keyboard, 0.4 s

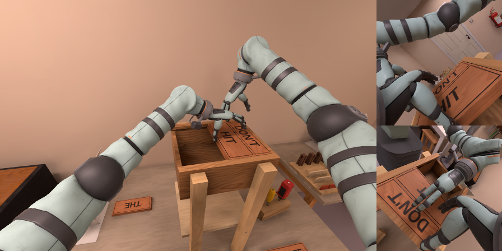R 181 239 490, 38 92 8, -90 39 -18, 72, tips 13 -3 104, 17 82 106, 4 81 105. L 145 285 428, 38 93 3, -91 37 -18, 81, tips 13 16 100, 18 -94 101, 3 -94 103. Base. Head -10 30. Camera 1580, 0 51 86, 100 0 0

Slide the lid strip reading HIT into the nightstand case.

R> x1 L> a14 r36 s2 q1 thumb 0 1 0
